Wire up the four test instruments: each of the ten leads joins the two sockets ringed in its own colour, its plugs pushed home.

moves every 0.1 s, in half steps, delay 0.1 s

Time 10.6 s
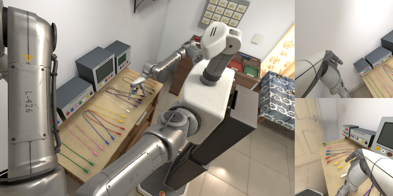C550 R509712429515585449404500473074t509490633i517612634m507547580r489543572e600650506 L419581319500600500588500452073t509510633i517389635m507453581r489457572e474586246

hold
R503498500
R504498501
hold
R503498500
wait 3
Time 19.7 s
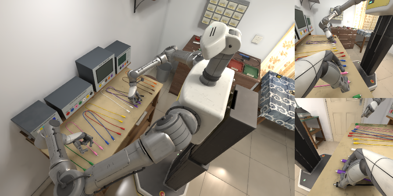C550 R513747445554583485452516414000t518539623i519563625m507547580r489544571e568659498 L443727336554578467450498413006t517465622i518433624m507453580r489457572e458657275

R503492500t501508497i501491495m500500496r500500497 L504544504500516500500
R502478504500504500500t500508497r500500497 L506550503500516500500
R498448517501528501500t500505498i501496498m500500497r500500497 L506540503500510500500
R494422533502554504500t500505498m500500497r500500497e567440542 L504526501500506503500
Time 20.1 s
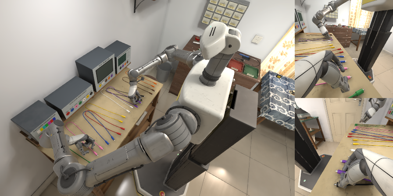C550 R513742446553583482446516418000t518540622i519561623m507547576r489544568e572656501 L444737336551577462442499419006t517465622i518433624m507453580r489457572e458662282

R490418548504576507500m500500497r500500497 L503514500500502503500
R489428558507588510500t501507498i501495498m500500497r500500497 L503506500
R489444558509586508500t501508497i501494497m500500497r500501497 L503502500
R487454554507580507500t501509497i501492497m500500497r500501497
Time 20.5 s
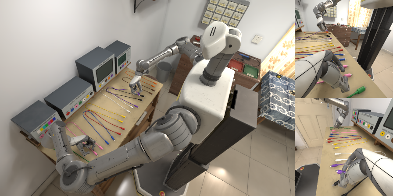C550 R509727456531587462409515462000t518540622i519562623m507547572r489544564e592641509 L444739336550578462441498419006t517465622i518433624m507453580r489457572e458663283

R488464547507574504500t501510496i501491496m500500497r500501497
R490468543507570504500t501511495i502490495m500500497r500501498 L501500499
R490472543507572504500t501511495i502490495m500501498r500501498
R490474548507578504500t501512495i502489495m500501498r500501499
